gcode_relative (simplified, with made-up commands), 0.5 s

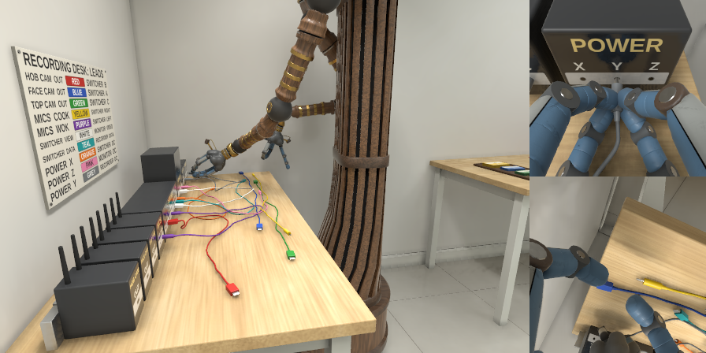R 350 -295 81, 42 0 -91, 18 98 9, 33, tips 0 -26 162, 146 0 158, 0 26 163, -146 0 157. L 713 -121 48, 87 18 -46, 47 -62 63, 9, tips 0 12 177, 12 0 175, 3 -16 179, -15 3 178. Base. Camera 222 1488 436, 7 -97 -25, -100 -6 -3

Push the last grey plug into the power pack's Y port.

T1 G91 G1 X0.0 Y0.0 Z0.0 A0.0 B0.0 C0.0 S32.4
T2 G91 G1 X5.7 Y1.0 Z-6.0 A0.1 B0.3 C0.4 S0.0
